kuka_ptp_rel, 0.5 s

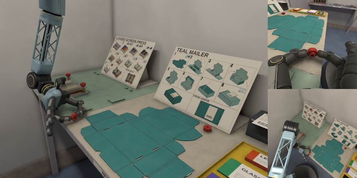R joints 27 80 16 110 -76 80 -77, 362 -280 25, -60 -70 -38, -76 65 2, 26, tips 0 -25 157, 30 107 170, 0 23 160, -30 106 170. Torso joints 688. Base. Camera -362 -499 435, 93 -3 -37, -3 -100 1

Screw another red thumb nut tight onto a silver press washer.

PTP_REL {A1 0.16, A2 1.33, A3 0.11, A4 -1.10, A5 -0.49, A6 0.21, A7 0.18}
GRIP(10.1)
SET_middle({middle_x 0.0, middle_y -1.2, middle_z -0.6})
